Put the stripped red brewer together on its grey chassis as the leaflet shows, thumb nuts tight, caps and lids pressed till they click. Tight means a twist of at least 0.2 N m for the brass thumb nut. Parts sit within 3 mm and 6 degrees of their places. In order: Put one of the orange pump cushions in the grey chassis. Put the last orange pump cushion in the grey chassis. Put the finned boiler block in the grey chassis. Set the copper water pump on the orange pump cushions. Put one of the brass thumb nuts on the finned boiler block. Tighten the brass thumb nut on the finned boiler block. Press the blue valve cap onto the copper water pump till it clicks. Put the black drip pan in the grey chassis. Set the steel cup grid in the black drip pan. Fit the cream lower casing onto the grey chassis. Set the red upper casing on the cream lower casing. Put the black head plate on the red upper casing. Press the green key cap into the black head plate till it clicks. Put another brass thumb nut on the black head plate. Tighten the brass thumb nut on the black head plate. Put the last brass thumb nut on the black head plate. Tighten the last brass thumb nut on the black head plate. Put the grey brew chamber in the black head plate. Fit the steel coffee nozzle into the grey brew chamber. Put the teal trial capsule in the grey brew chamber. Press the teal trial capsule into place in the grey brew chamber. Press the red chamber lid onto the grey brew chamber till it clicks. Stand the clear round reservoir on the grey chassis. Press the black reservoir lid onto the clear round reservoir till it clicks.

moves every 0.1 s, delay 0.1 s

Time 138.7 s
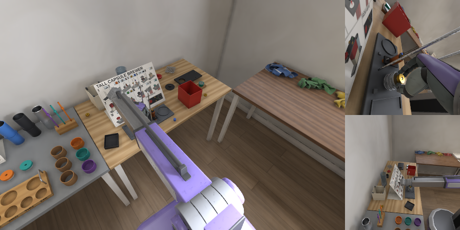C549 R455709427520595477597485521024t512528622i523566622m506567623r492528566l483531557e433659410

R500499496501455500500t500498500m500501500
R500499496501451500500
R501499496501450500500i500499500m500501500
R501499496501450501500
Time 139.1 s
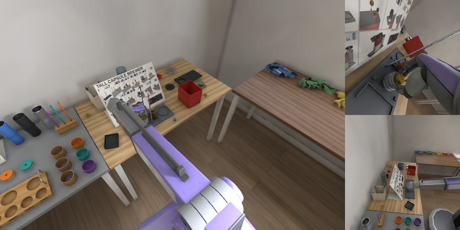C549 R455709427530595493564485576027t512526622i523568623m506568623r492528566l483531557e438659390

R502499495501450501500
R502499496501450501500
R503499496501451501500t501499500m500501500r500500503l500500502
R503499497500456501500i500501500
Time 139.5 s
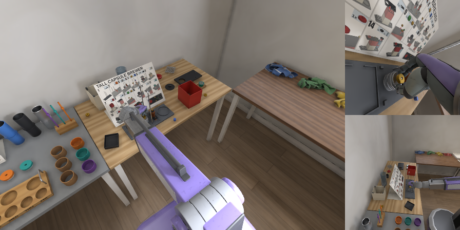C549 R455709426526595517488486598027t512525622i523567623m506569623r492528567l483531558e462657370

R503499498500461501500t501500500r500500503l500500502
R503498499501469501500r500501503l500500505
R503498500501482502500
Rt501500500r499501502l500500504
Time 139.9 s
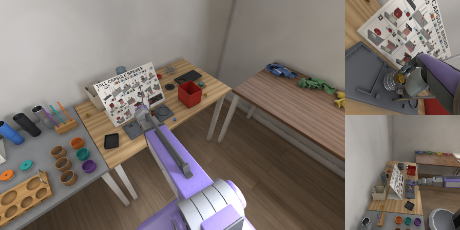C549 R455709426517595526449486585028t513525622i523568623m506569623r492529571l483531562e474657369

R501499500500499501500
Ri500501500r500501503l500500502
Rt501501500r500501503l500501504
Rt501502500m501497499r500502505l500502506
Rt501505500i500498500m501494499
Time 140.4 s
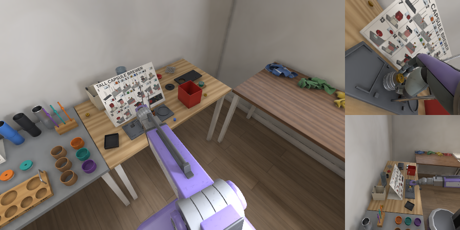C549 R455709426515595527447485583028t514525622i524569623m506569623r492530575l482531566e477657370

R501499500500501500500m500495500
Rt501501500i500498500m500501500l500500502
R500500499500504500500t500499500i500497500
R499501500500515500500t501504499i500501500m500497499r500499499
